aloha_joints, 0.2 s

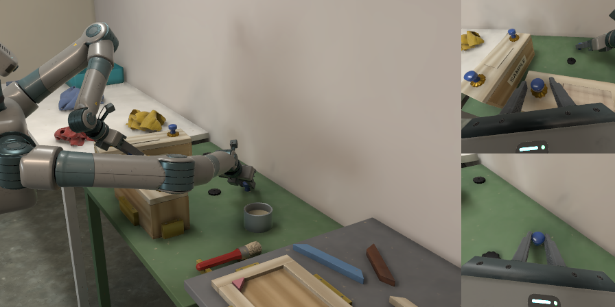R joints 85 27 -102 73 -99 27 12, 862 -67 26, 57 49 -66, 65 -76 0, 33. L joints 124 1 -112 138 80 -96 -23, 478 60 178, 68 31 -66, 41 -91 0, 60. Torso joints 569. Base. Camera 2 -1757 912, 39 84 -37, 90 -43 -2
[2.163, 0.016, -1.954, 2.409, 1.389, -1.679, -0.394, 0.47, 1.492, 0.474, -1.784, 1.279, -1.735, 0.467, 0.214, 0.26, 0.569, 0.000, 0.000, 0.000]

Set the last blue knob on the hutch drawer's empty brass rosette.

[2.164, 0.017, -1.954, 2.410, 1.389, -1.679, -0.394, 0.47, 1.491, 0.473, -1.782, 1.276, -1.728, 0.468, 0.206, 0.18, 0.570, 0.000, 0.000, 0.000]
